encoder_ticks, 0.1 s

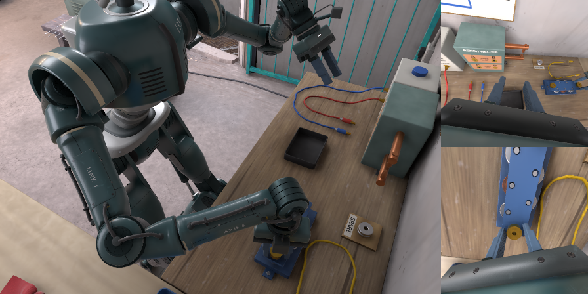R joints 59 29 -60 85 62 -99 113, 515 -162 66, 1 1 -100, 92 39 1, 36. L joints 39 48 -13 133 -127 101 33, 461 250 280, 69 -14 -71, -20 -98 0, 38. Torso joints 375. Base. Camera 596 -517 768, -37 59 -72, 86 52 -2
2719,2379,1363,3012,2749,921,3331,36,2489,2591,1899,3565,598,3193,2423,38,375,0,0,2048

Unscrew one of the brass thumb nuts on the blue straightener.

2689,2360,1414,3009,2710,890,3647,36,2488,2591,1899,3565,598,3193,2423,38,375,0,0,2048
